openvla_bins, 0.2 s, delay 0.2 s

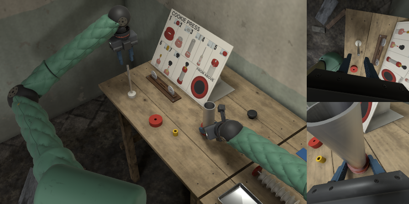R 230 104 1441, -24 -2 97, 93 -30 22, 60. L -117 -183 1499, 7 72 69, 88 -37 30, 38. Base. Camera 1117, -7 -72 -69

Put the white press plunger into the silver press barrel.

128 128 128 128 128 128 117 130 140 140 129 127 129 72 128 128 128
